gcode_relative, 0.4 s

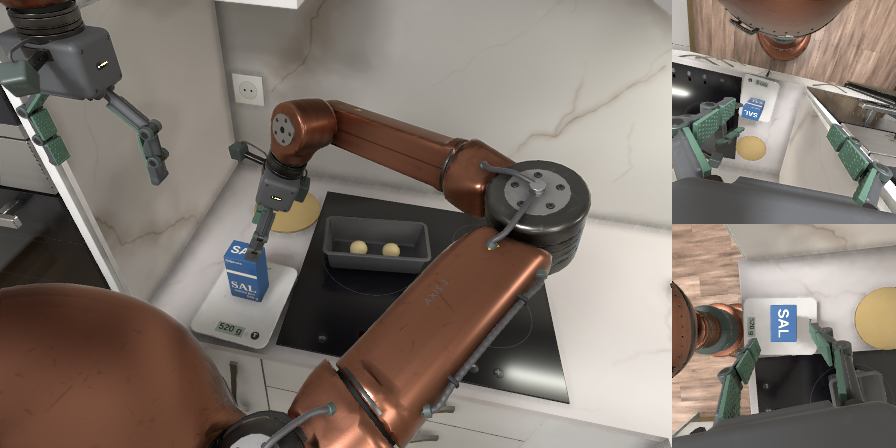R 490 -39 1096, -4 35 -94, 97 22 4, 82. L 342 92 1326, 0 0 -100, 0 100 0, 138. Camera -34 -302 1676, 71 15 -69, 24 -97 4

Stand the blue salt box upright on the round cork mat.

T1 G91 G1 X-3.9 Y26.0 Z-12.7 A2.3 B2.5 C-10.6 S82.1
